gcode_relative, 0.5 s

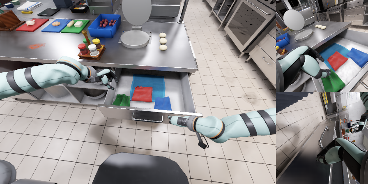R 369 -143 786, 47 2 -88, 12 99 8, 0, tips 12 34 105, 15 43 105, 5 37 58. L 462 158 933, -9 -42 -91, -98 19 1, 18, tips 13 -18 104, 13 -61 105, 6 -36 63. Base. Head 6 46. Camera 154 8 1326, 57 7 -82, 10 -100 -2

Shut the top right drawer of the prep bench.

T1 G91 G1 X13.8 Y0.1 Z0.1 A0.2 B-1.6 C0.0 S0.0
T1 M100 (thumb) -0.4 -1.6 0.3
T1 M100 (index) 0.3 2.8 0.0
T2 G91 G1 X0.0 Y0.0 Z0.0 A0.0 B0.0 C0.0 S18.6
